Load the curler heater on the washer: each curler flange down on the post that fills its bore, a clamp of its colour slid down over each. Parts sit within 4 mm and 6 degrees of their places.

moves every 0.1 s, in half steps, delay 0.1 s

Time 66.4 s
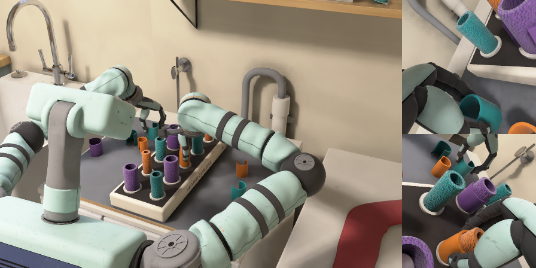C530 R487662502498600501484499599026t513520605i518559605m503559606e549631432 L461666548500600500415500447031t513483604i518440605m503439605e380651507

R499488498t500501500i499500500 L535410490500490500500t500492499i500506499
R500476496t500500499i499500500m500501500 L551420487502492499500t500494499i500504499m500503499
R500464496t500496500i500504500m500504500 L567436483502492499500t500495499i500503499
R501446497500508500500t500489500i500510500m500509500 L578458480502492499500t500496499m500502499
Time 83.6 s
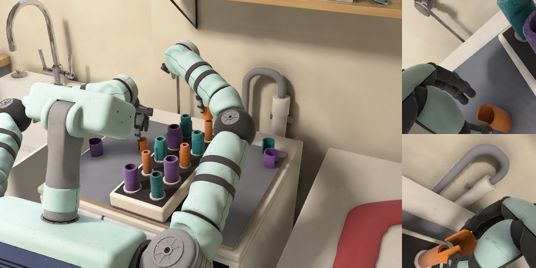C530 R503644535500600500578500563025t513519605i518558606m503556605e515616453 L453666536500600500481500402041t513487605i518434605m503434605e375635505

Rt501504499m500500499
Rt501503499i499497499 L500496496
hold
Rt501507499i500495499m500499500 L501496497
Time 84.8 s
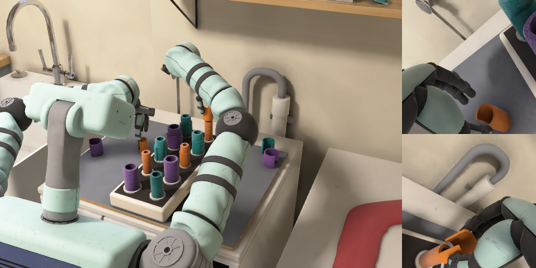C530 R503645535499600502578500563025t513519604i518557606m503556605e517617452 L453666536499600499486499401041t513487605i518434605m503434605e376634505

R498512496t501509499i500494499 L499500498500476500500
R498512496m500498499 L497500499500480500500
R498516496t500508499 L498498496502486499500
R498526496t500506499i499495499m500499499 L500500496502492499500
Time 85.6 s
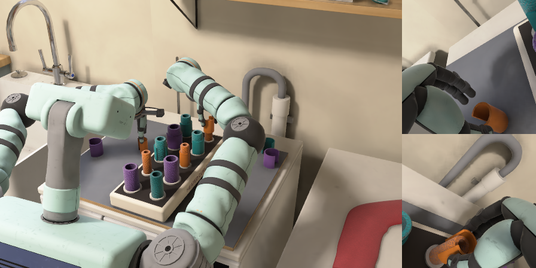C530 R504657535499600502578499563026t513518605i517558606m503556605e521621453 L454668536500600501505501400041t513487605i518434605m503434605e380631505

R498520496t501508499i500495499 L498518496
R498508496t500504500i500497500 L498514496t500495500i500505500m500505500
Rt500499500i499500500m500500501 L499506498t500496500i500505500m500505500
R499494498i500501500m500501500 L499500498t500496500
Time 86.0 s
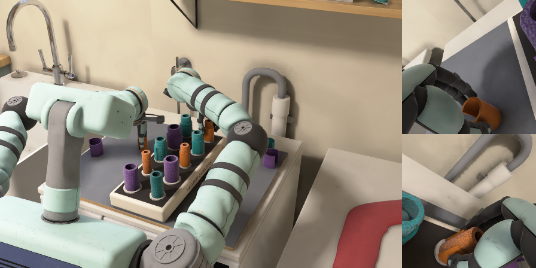C530 R504663535499600502578500563026t513518605i518558606m503556605e522624453 L453673536500600501505501400032t513483605i518439605m503438605e380633505

R499490498t500498500i500502500m500502500 Lt500491498i500507499m500503499
R498482496t500501500i500500499m500500499 Lt502479494i499514496m501506498
R500472496t500499500i500501500m500501500 Lt503472490i499518494m501509497
R503454497500504500500t500494500i500507500m500508500 L500490496500502500500t502477492i499515495m500508497
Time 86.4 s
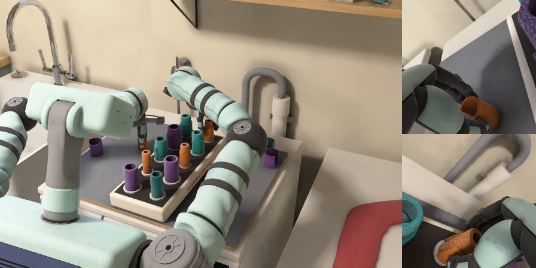C530 R503661535499600502578500563029t513517605i517559606m503558605e522623453 L453674536500600501505501400025t513479604i518442605m503442605e380634505

R506428498500512500500t500490500i500511500m500512500 L500476496500504500500t502479494
R522424495500520500500t500493500m500510500 L501452491500508500500t501483495i500513496m500507498
R552442494500526500500t500497500 L501426482500514500500t501486496i500510497m501505499
R578466494499530498500 L507414469500518500500t501490497i500507498m501503499e503472492
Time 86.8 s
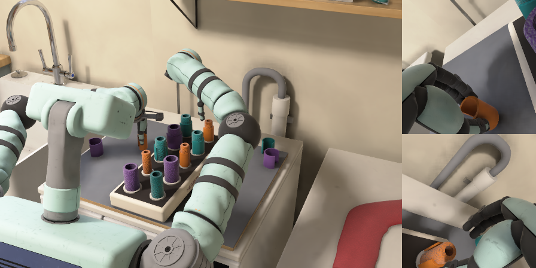C530 R506648535499600502583500556046t513509605i517569605m503568605e517618453 L454669535500600500502500400024t513479604i518443605m503443605e379631505

R593490494499532498500 L512414452500518500500t501492499i499506499m501502500
R595506493500532500500 L514426436500518500500t501494499i499505499
R595516493500530500500 L516442420500520500500t501490498i500507499m500503499
R590526493499530498500 L517456411498520501500
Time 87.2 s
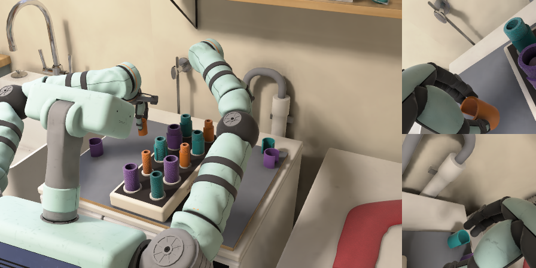C530 R525645535499600501593501535048t513509605i517570605m503569605e517618453 L456651526500600501488501401025t513480605i518442605m504442605e379623502

R584538493499530498500 L519470405498520501500t501491498i500506499
R571552494499530498500 L518482404500518500500t501492498
R552568494499530498500 L518492404500518500500t500493499i499505499m500502500e524482490
R530566494499526498500 L516496420498516501500i499504499
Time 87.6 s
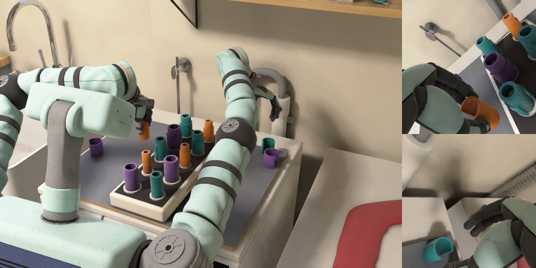C530 R543654534499600500599501513048t513509605i517570605m503569605e516625457 L460645506500600501474501404025t513480604i518442606m503442605e381614498

R513548495501518497500 L511496443498512501500i499505499
R500528494501508497500 L505498465t501493499i500504499
Lt501495499m500502499
R496500491500500500500 Lt501496499i500503499m500501499
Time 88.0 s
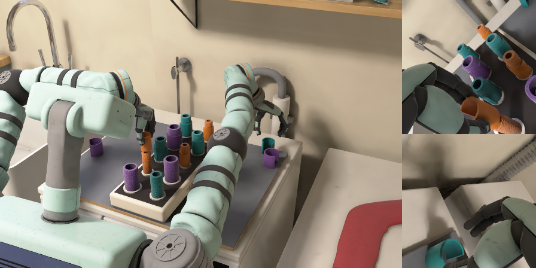C530 R548665534500600500600500499048t513509605i517570605m503569605e512633460 L463645493500600501465501406026t513480605i518442606m503442606e385611496

Lt500497499i500502499
R497498493 Lt500495499i500503499
Lt501491499i500505499m500502500
Lt501486497i499509498m500504499
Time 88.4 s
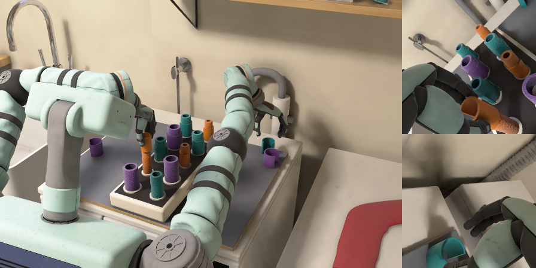C530 R548666534500600500600500499048t513509605i517570605m503569605e512633460 L463645493500600500465500406026t513481604i518442605m503442605e385611496

R496500491 Lt502481495i499512497m501506498
R495506487 L497500499499502498500t501485496i499511497
R494516485 L496504500t501488497i499509498m501504499
R496524486 L497506499500500500500t501490497i500507498m500503499
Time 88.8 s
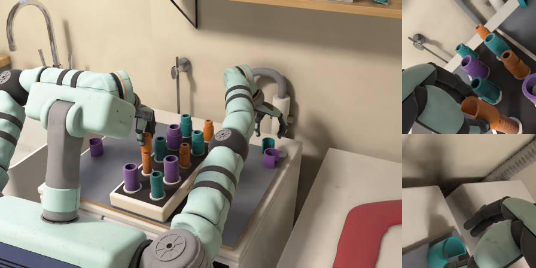C530 R548666534500600500600500499048t513509605i517570605m503569605e514633459 L462645493500600500465500406024t513479604i518443605m503442605e385611497

R498524490t500506500i500495500m500495500 L499508498t501491498
R497522493 L499510498t501491498i500506499
R496516495i500495500m500495500 L498512496t501490498i499507499
R498508494t500505500i500495500m500495500 L498516496t501488497
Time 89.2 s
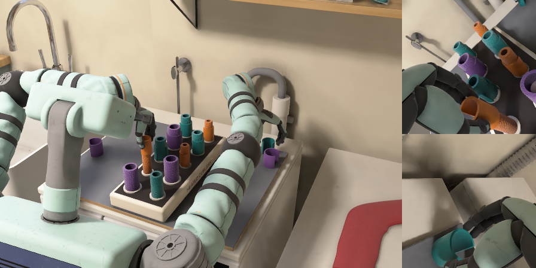C530 R547672533500600500600500499041t513512605i517567605m503566605e520634457 L462647493500600500465500406025t513480604i518443605m503442605e384612497

Ri500495500 L499526498t501489498
R498498494t500510498i500493499 L499538498t501490498
R498498494t502523493i500486496m500494498 L499544498t501491498i500506498e503538518
Rt503532489i500480494m501490497e493502505 L497544499t500492498m500502499e505540517
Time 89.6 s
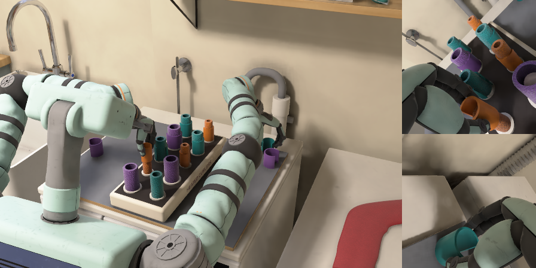C530 R547673533500600500600500499034t513516605i517562605m503562605e520635457 L462654493500600500465500406025t513480604i518442606m503442605e385615499

R498492494502498499500t503526492i499482495m501491497 L499536498t500493499i500505499
R497482493502492499500t502521494i499485497m501493498 L499520498t500492499
R494466490500484500500t502517496i499488498m500495499 L498508496t500496499i500503499m500501500
R488450486500474500500t501513497i499491498m500497499 Lt501500500i500500499m500501500
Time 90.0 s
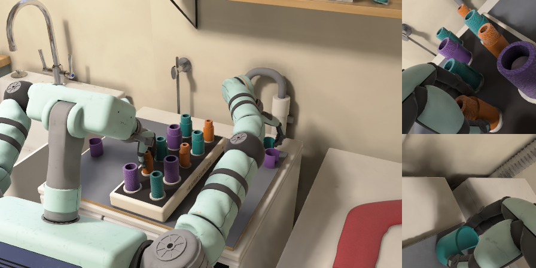C530 R547672533500600500600500502031t513518604i518562605m504561605e522633456 L462662493500600500465500406025t513480605i518442606m503442605e386621501

R481444480500466500500t501509498i499494498m500498499 L498494496t500501500i500499500m500499500
R474444474500462500500t501505499i499495499m500499500 L498490496t500501500i500498500m500498500
R465448469500462500500i500496500 L499482498t500502500i500498500m500497500
R459454463498462501500t501509498i500493499m500497499 L499472498t500503500i500497500m500497500
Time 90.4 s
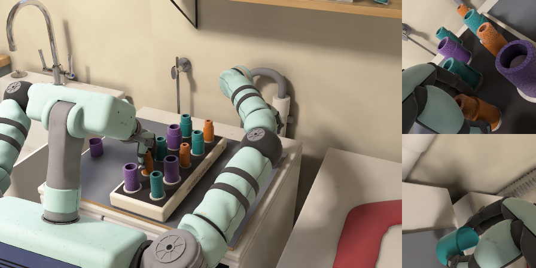C530 R544662530501600501597499525032t513517604i518563605m503562605e531625448 L462662493500600500465500406028t513482605i518441605m503441605e385620501

R455462460499462503500t501515497i500489498m500494499 L496452500500498500500t500505500i500495500m500495500
R453466461501462502500 L492426506500492500500t500509500i500490500m500491500
R453470459500462500500t501517496i499487497m501493498 L475424519500486500500t500510500i499489500m500489500
R452474457498462501500t501516496m501494498 L453444539500482500500e458486493
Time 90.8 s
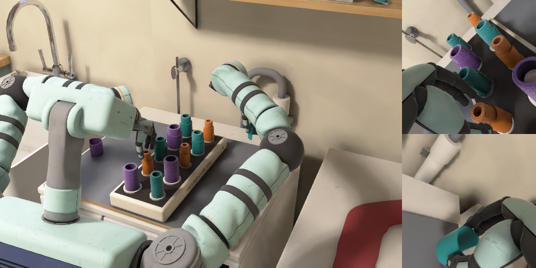C530 R534653522500600501585499552031t513518604i518562605m503561605e539621438 L462652494500600500467500406040t513487605i518435605m503435605e384614498

R448478459498462501500t501514497i499489498 L435468557500482500500
R446480459498462501500i499490498m500495499 L426488567500480500500
R448482459498462501500t501514497 L424500568501480502500
R449484456499462503500t501513497i499491498 L425506566501480502500
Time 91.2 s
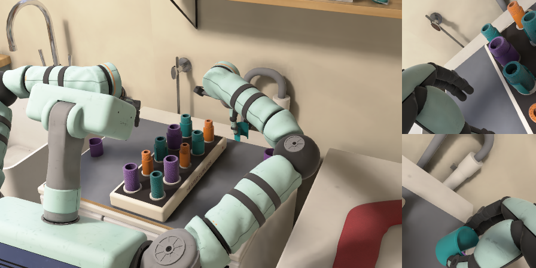C530 R524649513501600501567499574031t513517604i518562605m503561605e545619430 L449644505501600499481499402054t513494605i517427605m503427605e372613497

R449486456499462503500t501512498 L427510565502480499500
R449488456498462501500i500492499m501496499 L427516565502480499500e445538503
R447490457498462501500t500512498 L428526562501480502500
R447492457498462501500t500512498 L432536561501480502500
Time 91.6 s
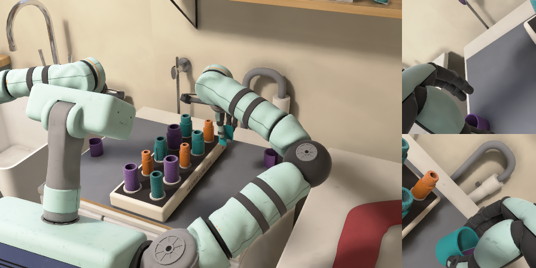C530 R513646503501600501543499590032t513517604i517562605m503561605e548619424 L433647520501600500496500400055t513494605i517427605m503427605e358618497

R447492457498462501500t500511498 L440548553501482502500
R449492456499462503500t501509498i499494499m500497499 L452562541500482500500
R449494456499460503500 L470562526500484500500
R449494456498462501500t501508499i499495499 L485546511502490499500
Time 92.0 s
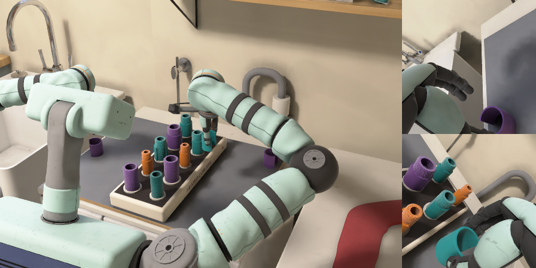C530 R501645494500600501515499599032t513517604i518562605m504561605e551620420 L420658532500600499510499401055t513494605i517427605m503427605e349626496

R449496456498462501500t501509499i500494499 L496526502503494501500
R447496455498462501500t500511498i500493498
R447496455498460501500i500493499
R447496457499460503500
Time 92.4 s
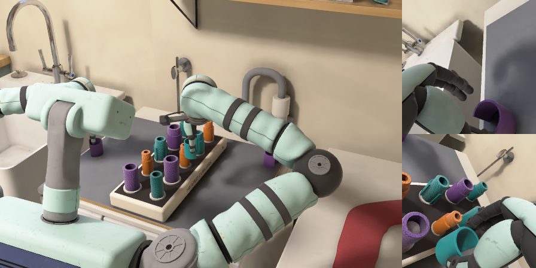C530 R490645485501600501486499599032t513516604i518562605m503561605e552620419 L418666534500600500516500401055t513494605i517427605m503427605e348628497

R447496457499462503500t501511498
R447498457498462501500m500496499
R448498459498462501500
R450496458498464501500t501510498m500497499
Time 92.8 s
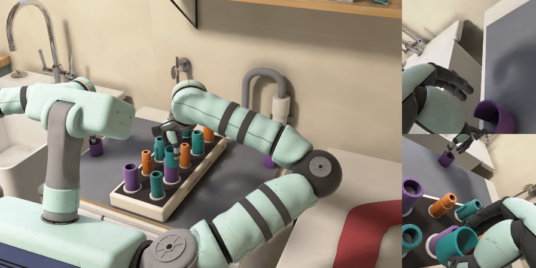C530 R479645475501600501458499591032t513517604i518562606m503561605e552621420 L418665534500600500515500401055t513494605i517427605m503427605e348628497

R459496463498468501500t501509499i499494499
R472498475499478503500
R483498485499488503500
Rt501509499 L499498498
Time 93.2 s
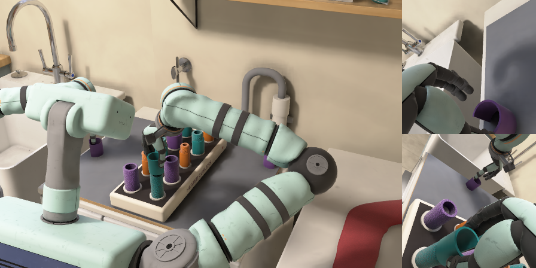C530 R471645468500600501439500579032t513517605i518562605m503561605e551622423 L418665534500600500515500401055t513494605i517427605m503427605e348628497

Rt501508499i500495499
R499498498500500500500t500507499m501498500
Rt500506499i500496499
R502498499
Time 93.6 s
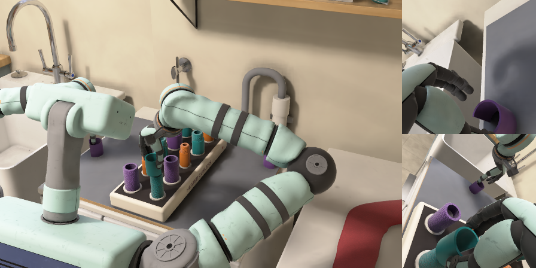C530 R470645468500600500437500578032t513516605i518562605m503561605e550622423 L418666534500600500515500401055t513494605i517427605m503427605e348628497

R503498501498500501500
R503500503496500502500t500507499 L500500496
R504500505495500504500t500508498i499495499 L500506496
R503502503 L500514496
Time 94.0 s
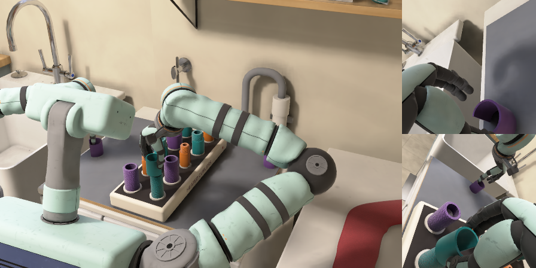C530 R470645468499600499437500578033t513516605i518562605m504561605e551622423 L418666534500600500515500401055t513494605i517427605m503427605e348629497

R503506501498500501500m500497499 L498520496
R501508497t501512498i500492499m500496499 L498522496t500495500i500505500m501505500
R499508498t501515497i500490498m500495498 L499522498499500498500
R499512498t501517497i500489498m500494498 L501516497i500505500m500505500
